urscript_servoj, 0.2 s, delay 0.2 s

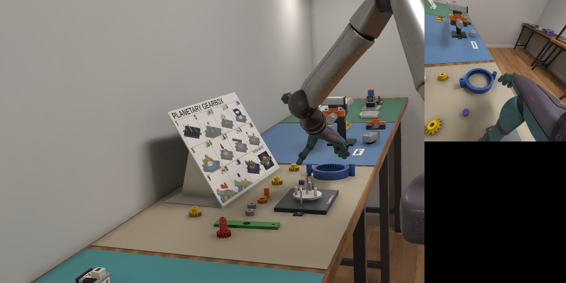R joints 41 36 26 106 103 -59 -18, 478 -295 90, 33 -22 -92, -50 -87 3, 96, tips 15 -24 117, 21 117 118, 4 117 118, -13 118 115, -27 113 96. Torso joints 683. Camera -91 1127 467, 54 -82 -20, -84 -53 -8
servoj([0.7090, 0.6293, 0.4546, 1.8527, 1.7981, -1.0288, -0.3194])
rq_move(0)
set_thumb([0.015, -0.024, 0.117])
set_index([0.021, 0.117, 0.118])
set_middle([0.004, 0.117, 0.118])
set_ring([-0.013, 0.118, 0.115])
set_little([-0.027, 0.113, 0.096])
set_torso([0.683])

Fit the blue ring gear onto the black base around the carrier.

servoj([0.8427, 0.6702, 0.3918, 1.7771, 1.5806, -0.7732, -0.8259])
set_thumb([0.015, -0.023, 0.117])
set_index([0.021, 0.117, 0.117])
set_middle([0.004, 0.118, 0.118])
set_little([-0.028, 0.115, 0.095])
